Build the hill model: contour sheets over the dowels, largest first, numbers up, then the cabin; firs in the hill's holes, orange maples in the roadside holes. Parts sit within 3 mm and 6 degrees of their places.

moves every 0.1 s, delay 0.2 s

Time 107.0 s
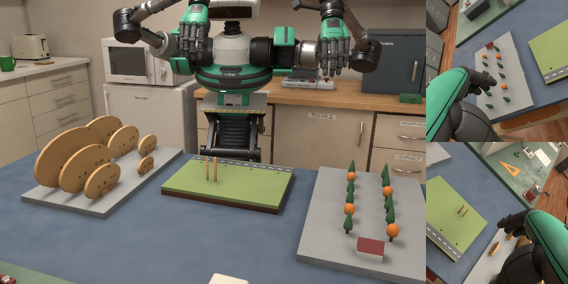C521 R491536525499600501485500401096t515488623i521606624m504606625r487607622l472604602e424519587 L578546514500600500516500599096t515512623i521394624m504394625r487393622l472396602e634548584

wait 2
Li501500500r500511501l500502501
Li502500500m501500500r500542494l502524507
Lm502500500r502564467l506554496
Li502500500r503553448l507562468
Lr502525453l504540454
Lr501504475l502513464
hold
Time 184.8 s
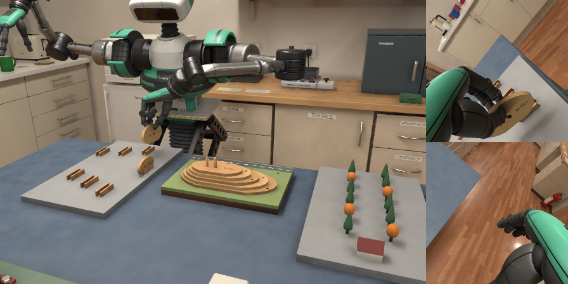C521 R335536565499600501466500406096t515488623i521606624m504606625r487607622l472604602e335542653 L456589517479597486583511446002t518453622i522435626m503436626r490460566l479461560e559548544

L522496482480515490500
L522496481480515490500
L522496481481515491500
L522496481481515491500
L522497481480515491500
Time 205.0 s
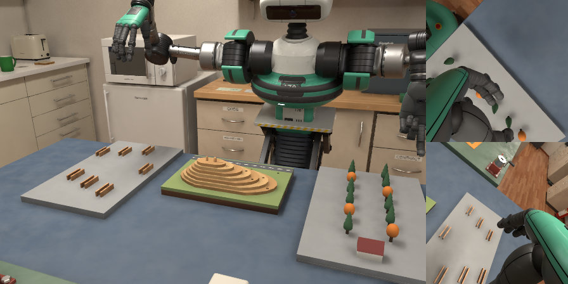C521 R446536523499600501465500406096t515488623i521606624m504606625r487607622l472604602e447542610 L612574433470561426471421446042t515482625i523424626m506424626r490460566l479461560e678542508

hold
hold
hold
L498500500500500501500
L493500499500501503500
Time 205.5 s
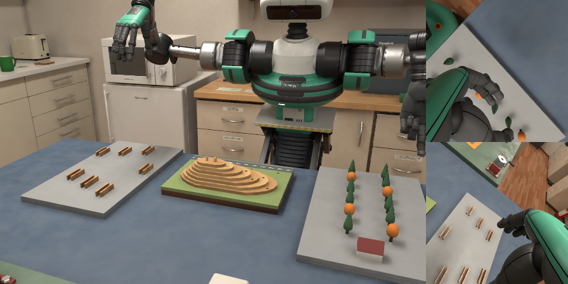C521 R446536523499600501465500406096t515488623i521606624m504606625r487607622l472604602e447542610 L612574433470561426471421446042t515482625i523424626m506424626r490460566l479461560e678542508

L485501498501502506500
L477501498502503510500
L470500498502503513500
L463499498502503517500
L456496497503503521500
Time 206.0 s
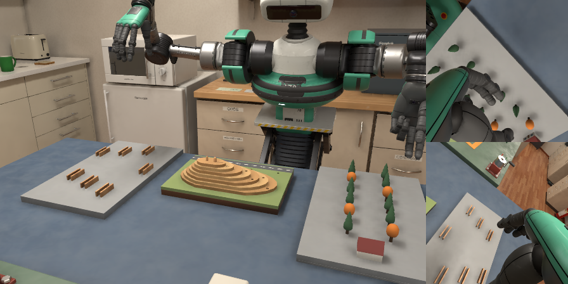C521 R446536523499600501465500406096t515488623i521606624m504606625r487607622l472604602e447542610 L602574433459558429480419445042t515482625i523424626m506424626r490460566l479461560e675542505

L450493497504503524500e490499490
L446488496505502527500e488498489
L444483495505500530500e487502488
L443478493506498532500e485504487
L444473489508495535500e483505486
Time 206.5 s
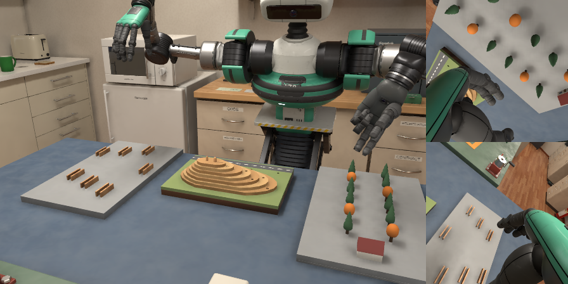C521 R446536523499600501465500406096t515488623i521606624m504606625r487607622l472604602e447542611 L573569431435538434516423439042t515482625i523424626m506424626r490460566l479461560e669542499

L448467484509492537500e483505487
L455467478511488537500e482507487
L463467471512484537500e482509488
L472471464514481536500e480511488
L481477459516478535500e478512488
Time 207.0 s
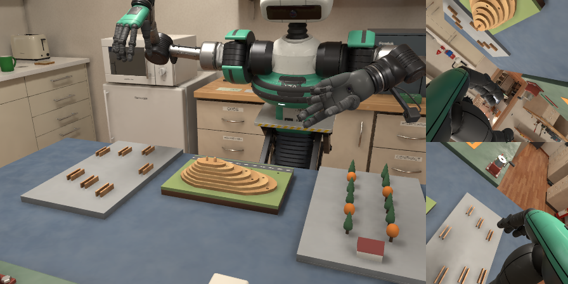C521 R446536523499600501465500406096t515488623i521606624m504606625r487607622l472604602e447542610 L546551420434506425568464436042t515482625i523424626m506424626r490460566l479461560e659545492

L489483457517475532500
L494490460515474528500
L497495464514474526500e475518491
L505499466516472524500e474518492
L517502464519470523500e475516494
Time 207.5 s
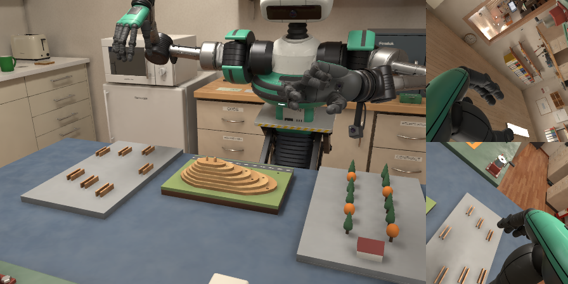C521 R446536523499600501465500406096t515488623i521606624m504606625r487607622l472604602e447542610 L541543397471504404593527473042t515482625i523424626m506424626r490460566l479461560e646551486

L529508463523468522500e476513495
L535518469527469520500e477512496
L534531479530472516500e479511497
L531540489533475514500e480509498
L529544497536478514500e482507499
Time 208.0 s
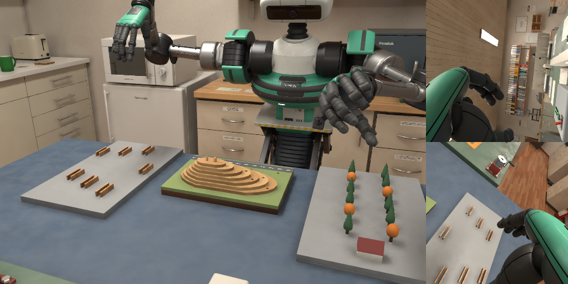C521 R446536523499600501465500406096t515488623i521606624m504606625r487607622l472604602e447542610 L557552380516547413572555543042t515482625i523424626m506424626r490460566l479461560e633558483

L526540504535483514500e487503499
L521534509533488514500e491501499
L515527512529491514500
L509522514526494512500
L505517516523496511500
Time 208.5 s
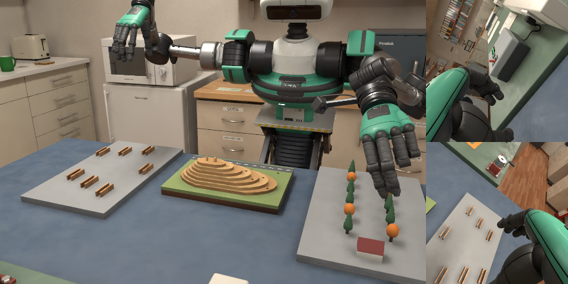C521 R446536523499600501465500406096t515488623i521606624m504606625r487607622l472604602e447542610 L569575384516592464541527587042t515482625i523424626m506424626r490460566l479461560e627560483

L502513516519498509500
L501510513515499507500
L500506510511500506500
L499503507508500504500
hold
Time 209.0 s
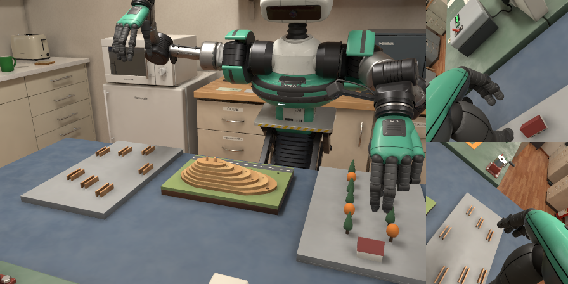C521 R446536523499600501465500406096t515488623i521606624m504606625r487607622l472604602e447542610 L570582393501600496536503593042t515482625i523424626m506424626r490460566l479461560e626560483

L500499501
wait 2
L500500500
hold
L500500500
L501500500
hold
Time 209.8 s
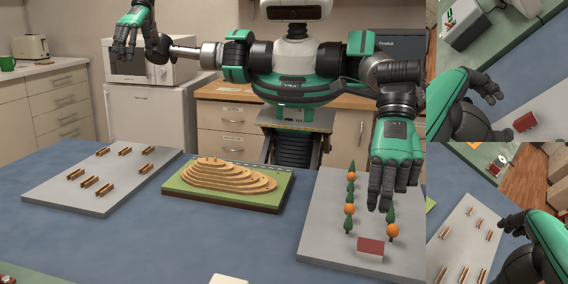C521 R446536523499600501465500406096t515488623i521606624m504606625r487607622l472604602e447542610 L570583394500600500536500593042t515482625i523424626m506424626r490460566l479461560e625560483

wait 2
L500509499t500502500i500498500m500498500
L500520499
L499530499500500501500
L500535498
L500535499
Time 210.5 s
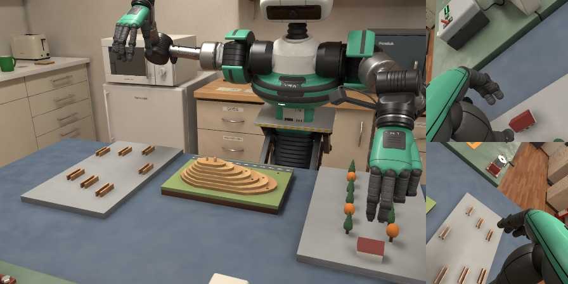C521 R446536523499600501465500406096t515488623i521606624m504606625r487607622l472604602e447542610 L569590393499600500536501593045t515483625i523423626m506423626r490460566l479461560e626564483

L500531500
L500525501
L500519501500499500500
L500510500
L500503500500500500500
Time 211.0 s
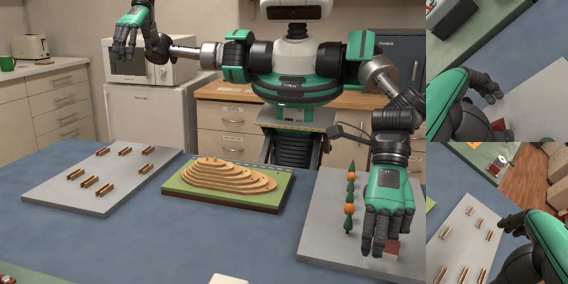C521 R446536523499600501465500406096t515488623i521606624m504606625r487607622l472604602e447542610 L570606393499600500535500594046t515483625i524423626m506423626r490460566l479461560e626571485

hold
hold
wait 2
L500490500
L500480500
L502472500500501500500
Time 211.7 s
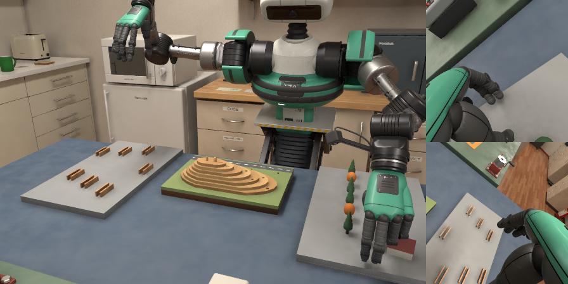C521 R446536523499600501465500406096t515488623i521606624m504606625r487607622l472604602e447542610 L570607393499600500535500594046t515483625i523423626m506423626r490460566l479461560e626570485

L507472501500503500500
L522482502500509500500
L537498504500514500500
L534515504500512500500
L522525502500508500500
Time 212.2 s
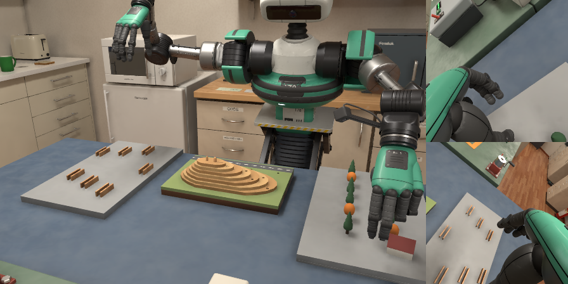C521 R446536523499600501465500406096t515488623i521606624m504606625r487607622l472604602e447542610 L576595394499600500544501590046t515483625i523422626m506423626r490460566l479461560e633568485

L510525501501504500500
L503519500e504504503
L500511501
L501504500
L500501500
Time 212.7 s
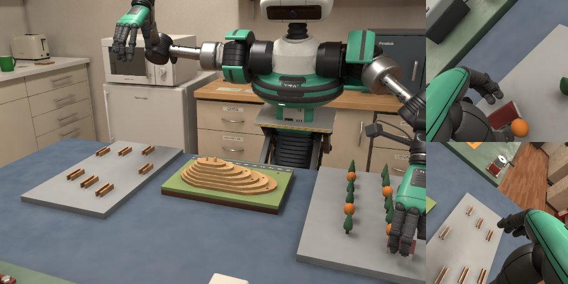C521 R446536523499600501465500406096t515488623i521606624m504606625r487607622l472604602e447542610 L584606394499600500553500585046t515483625i523422626m506423626r490460566l479461560e638572487

hold
hold
L500502501499501500500t500496500i500503500m500503500
L500505501t500491500i500509500m500509500
Lt500487500i500513500m500513500
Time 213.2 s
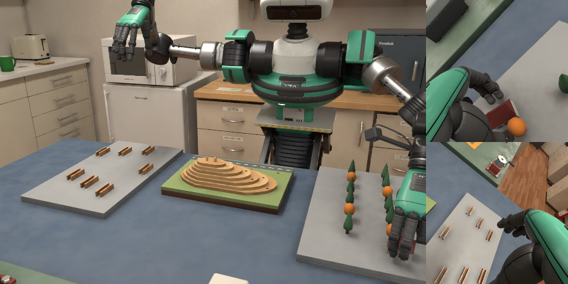C521 R446536523499600501465500406096t515488623i521606624m504606625r487607622l472604602e447542610 L584607394499600500553500585046t515483625i523423626m506423626r490460566l479461560e638572488

L500502500t500494500i500507500m500506500
Lt500494499i500503499m500503499r500500499l500500499
Lt501489497i500505498m500505498r500500497l501500497
Lt501484496i499508498m500508497
L500498500t501487496r500500497
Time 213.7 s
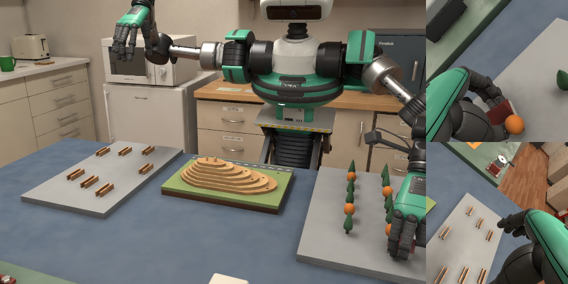C521 R446536523499600501465500406096t515488623i521606624m504606625r487607622l472604602e447542610 L584609394499600499554501584024t515472624i524433625m506433625r490460566l479461559e638573488

L500490500r500500497l501500497
L500480500
L498468502r500500497
L492461507r500500497l500500498
L480467517500499500500
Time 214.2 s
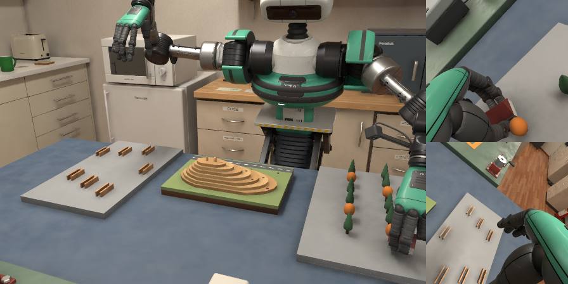C521 R446536523499600501465500406096t515488623i521606624m504606625r487607622l472604602e447542610 L584603394499600499553501585021t515471624i523434625m507434625r490460561l479461555e638570487

L469477526500497500500
L463487532501497500500r500499498l500499498
L460492534501498500500
L459495534500498500500e491503499
L460495533500497500500r500499499l500499499
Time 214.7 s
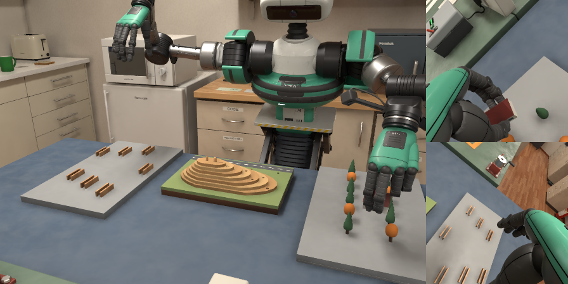C521 R446536523499600501465500406096t515488623i521606624m504606625r487607622l472604602e447542610 L570589407499600499551501586021t515471624i523434625m507434625r490460558l479460552e636570487

L460494534501497500500
L460494534501498500500
L459495534500498500500r499499499l500499499
L459495534500497500500
L460495534501497500500
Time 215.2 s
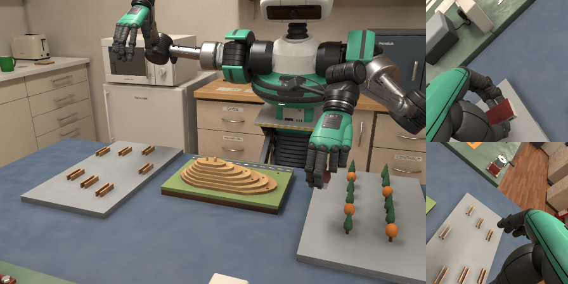C521 R446536523499600501465500406096t515488623i521606624m504606625r487607622l472604602e447542610 L548587425499600499546501589021t515471624i523434625m507434625r490459557l478459551e627572486

L460495534501498500500t501488497r500498499e472496499
L460494534500498500500
L460494534500498500500
L460495534500498500500
L460495534500497500500e468485503
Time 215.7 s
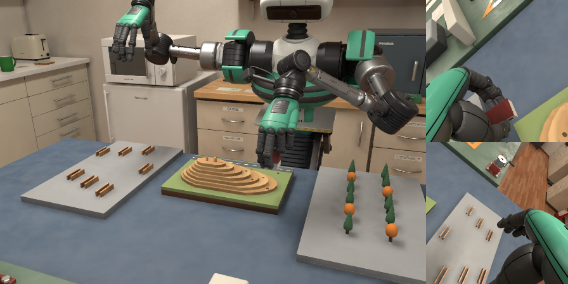C521 R446536523499600501465500406096t515488623i521606624m504606625r487607622l472604602e447542610 L525584444499600500542501591021t515471624i523434625m507434625r490457555l478458550e610570486

L460495533500497500500e468481504
L461495533500498500500e465487509
L464500531501498500500e466494512
L469504527500498500500e473492510
L481510516e488493504
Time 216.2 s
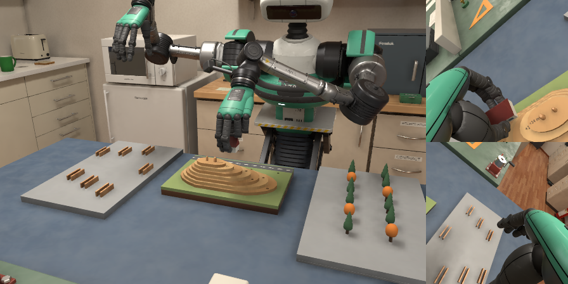C521 R446536523499600501465500406096t515488623i521606624m504606625r487607622l472604602e447542610 L503582463499600500538500593021t515471624i523434625m507434625r490457555l478458550e592564490

L494513505e499499500
L501511500e503503500
hold
L501501500
L500501500
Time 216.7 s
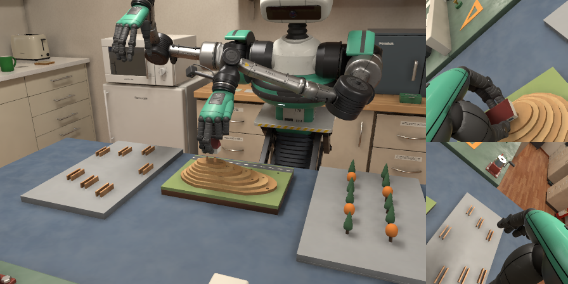C521 R446536522499600501465500406096t515488623i521606624m504606625r487607622l472604602e447541611 L497587468499600500536500593021t515471624i523434625m507434625r490457555l478458550e589563491

hold
hold
hold
hold
hold
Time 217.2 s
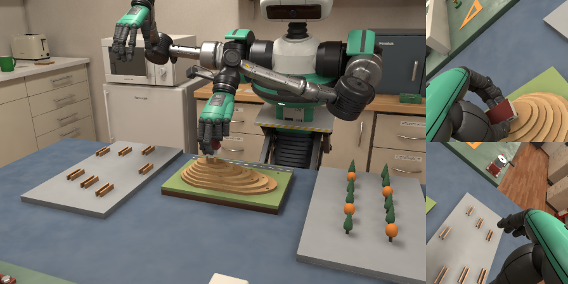C521 R446536523499600501465500406096t515488623i521606624m504606625r487607622l472604602e447542611 L497587468499600500536500593021t515471624i523434625m507434625r490457555l478458550e589563491

L501498500
hold
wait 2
L500501500
L499504500500499501500
L499505500
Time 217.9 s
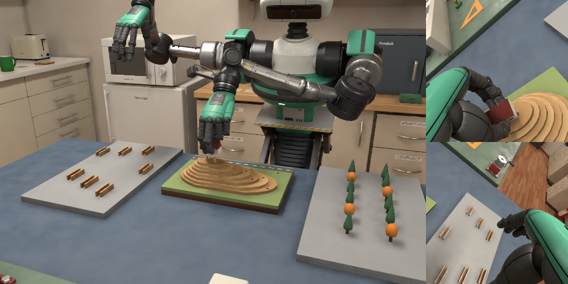C521 R446536523499600501465500406096t515488623i521606624m504606625r487607622l472604602e447542611 L497587468499600500536500593021t515471624i523434625m507434625r490457555l478458550e589563491

L499505500499500501500
L499504500
L500504500
L501504500
L501504500
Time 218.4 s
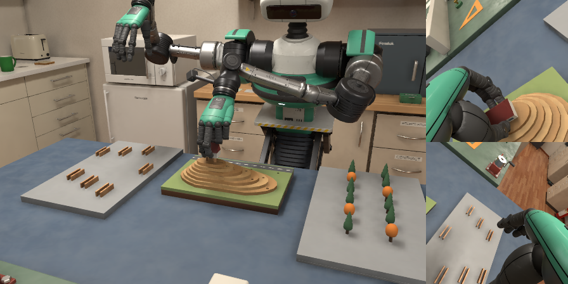C521 R446536523499600501465500406096t515488623i521606624m504606625r487607622l472604602e447542611 L496590468498600499536501593021t515471624i523434625m507434625r490457555l478458550e589565491

L500504501
L500505501
L500504500
L500503500
L500503500
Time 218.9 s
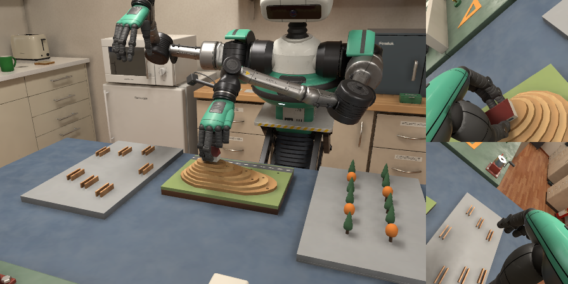C521 R446536523499600501465500406096t515488623i521606624m504606625r487607622l472604602e447542611 L496592468498600499536501593021t515471624i523434625m507434625r490457555l478458550e590566492

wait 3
Lt501494499i500503499m500503499
Lt500499500i500500501m500501500
Lt500501500i500499500m500499500
Lt500501500i500498500m500498500
Lt500502500i500498500m500497500
Lt500502500i500497500m500497500
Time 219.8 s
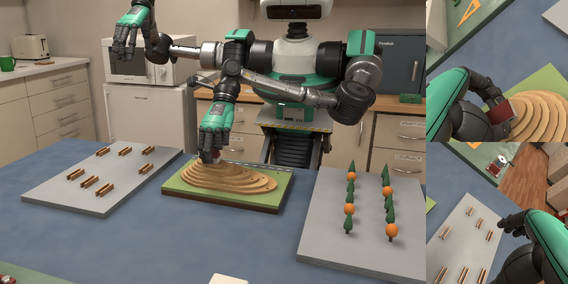C521 R446536523499600501465500406096t515488623i521606624m504606625r487607622l472604602e447542611 L496593468498600499536501593025t515473624i524433626m507433625r490457555l478458550e590566492

Lt500508500i500493500m500493500r500502504l501502502
Ll501502505
Li500495500r500502507
Lt500503500m500498500l499499504
Ll500501504
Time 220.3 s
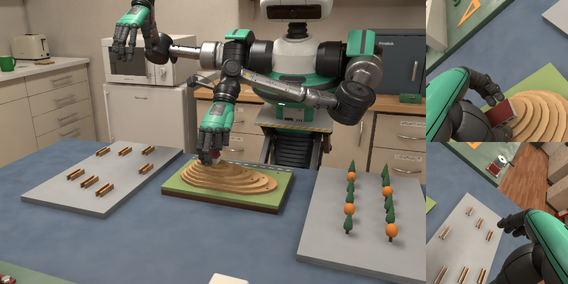C521 R446536523499600501465500406096t515488623i521606624m504606625r487607622l472604602e447542611 L496593468498600499536501593039t515480624i524426626m507426625r490459560l479460554e590566492

Lr500500502l500501504
L500495500r500500502l501501503
L500487500r500500502
L503479499500501500500r500500502
L507474498500502500500
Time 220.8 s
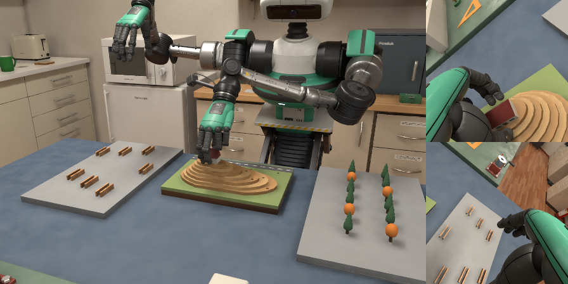C521 R446536523499600501465500406096t515488623i521606624m504606625r487607622l472604602e447542611 L496591468498600499536501593041t515481624i524425626m507425625r490459565l479461559e589565492

L518480493500505500500
L534493486500509500500e537503485
L545503482500512500500
L548507481500514500500
L548507481501514499500
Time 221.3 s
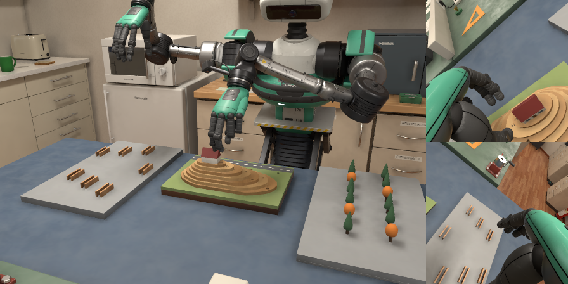C521 R446536523499600501465500406096t515488623i521606624m504606625r487607622l472604602e447542610 L510584463498600499547502588041t515481624i524425626m507425625r490459566l479461559e604565486

L547507481501513499500
L547507482500513500500
L547508481500514500500e550503505
L547508481501514499500
L547507481501513499500
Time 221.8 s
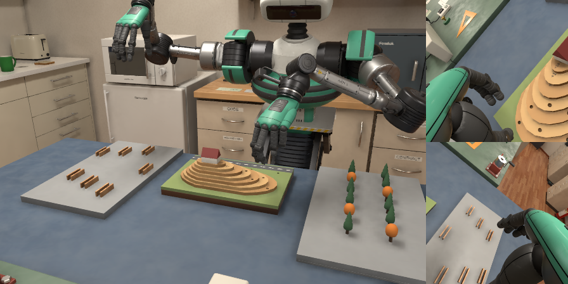C521 R446536523499600501465500406096t515488623i521606624m504606625r487607622l472604602e447542610 L536588452498600499568502573041t515481624i524425626m507425625r490459566l479461559e632570486

L547507481500513500500
L547507481500513500500
L547507481501513500500
L547507481501513499500
L541512484500512499500
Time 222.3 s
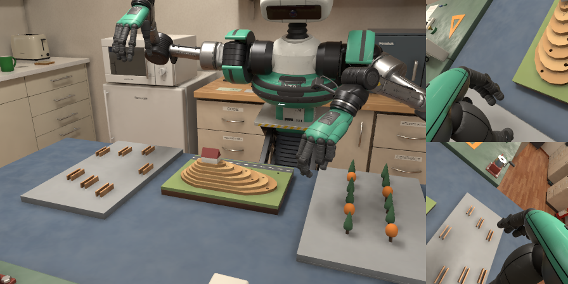C521 R446536523499600501465500406096t515488623i521606624m504606625r487607622l472604602e447542610 L561592442498600500584502554041t515481624i524425626m507425625r490459566l479461559e654570493

L529520488500509500500
L517524493500505500500
L507522497
L502515500
L500506501
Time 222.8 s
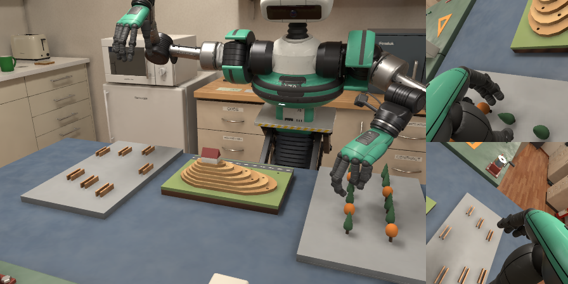C521 R446536523499600501465500406096t515488623i521606624m504606625r487607622l472604602e447542610 L575602436498600500591501541041t515481624i524425626m507425625r490459566l479461559e661572498

hold
hold
L500502500t500495500i500506500m500505500
L500505500500500499500t500489500i500512500m500511500
L499506500t500488500i500513500m500512500
L499505500t500489500i500512500m500512500
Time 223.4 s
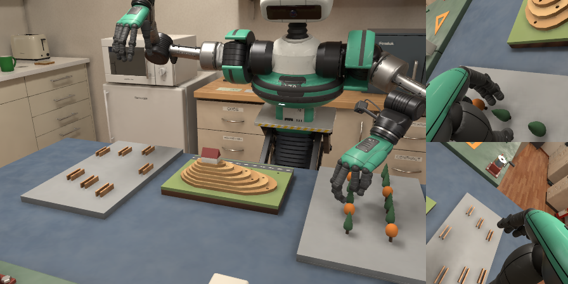C521 R446536523499600501465500406096t515488623i521606624m504606625r487607622l472604602e447542610 L575604436499600500591501542037t515479624i524428626m507427625r490459566l479461559e661572498

Lt500492500i500506500m500505500
Lt500497500i500504500m500505500
Lt500501500m500501500
L501498501t500496498i499505498m499503498r500500499
L501491500t501489497i499506498m499505498r500500497l500500497e501494498
